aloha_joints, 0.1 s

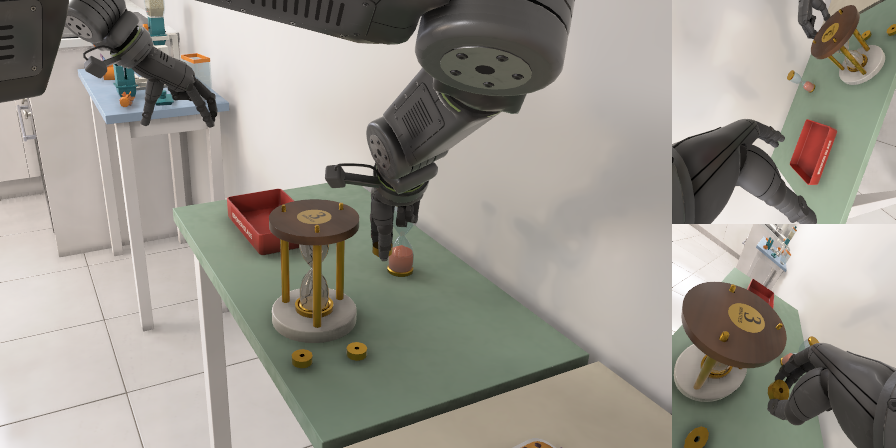R joints 76 53 -115 103 50 -22 30, 479 -178 132, -1 0 -100, 71 70 -1, 20, tips 13 23 104, 20 56 105, 5 55 105, -8 36 47, -18 35 43. L joints 63 69 -91 133 27 -54 37, 432 210 229, 20 24 -95, -77 64 0, 81, tips 13 11 103, 20 -89 104, 5 -89 105, -8 -34 56, -18 -32 50. Torso joints 930. Base. Camera -127 -685 533, 65 63 -42, 70 -71 1
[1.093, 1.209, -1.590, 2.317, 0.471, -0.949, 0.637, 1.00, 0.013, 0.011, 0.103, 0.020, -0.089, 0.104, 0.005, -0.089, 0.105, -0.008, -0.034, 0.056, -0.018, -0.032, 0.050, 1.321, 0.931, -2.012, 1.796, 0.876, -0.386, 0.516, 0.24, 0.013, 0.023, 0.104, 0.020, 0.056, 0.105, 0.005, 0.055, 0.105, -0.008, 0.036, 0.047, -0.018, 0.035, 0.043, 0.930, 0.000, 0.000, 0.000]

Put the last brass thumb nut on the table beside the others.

[1.093, 1.210, -1.590, 2.318, 0.470, -0.948, 0.637, 1.00, 0.013, 0.010, 0.103, 0.019, -0.089, 0.104, 0.005, -0.089, 0.105, -0.008, -0.034, 0.055, -0.017, -0.032, 0.050, 1.017, 0.860, -1.812, 1.601, 0.572, -0.380, 0.762, 0.06, 0.015, 0.039, 0.099, 0.019, 0.048, 0.103, 0.005, 0.048, 0.103, -0.008, 0.036, 0.046, -0.018, 0.034, 0.044, 0.930, 0.000, 0.000, 0.000]
